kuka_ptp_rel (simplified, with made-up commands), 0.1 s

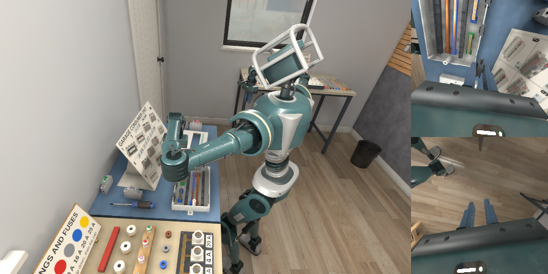R joints 99 79 -94 112 -87 94 -36, 391 -383 197, -1 -1 -100, 93 -35 0, 22. L joints 81 79 -84 126 -94 88 -4, 349 327 147, 0 1 -100, 77 64 1, 16. Torso joints 452. Base. Camera -260 872 847, 51 -64 -58, -75 -66 6

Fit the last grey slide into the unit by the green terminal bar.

L: PTP_REL {A1 -2.12, A2 -0.65, A3 -1.20, A4 -0.35, A5 -2.36, A6 -2.32, A7 0.63}
L: GRIP(0.0)
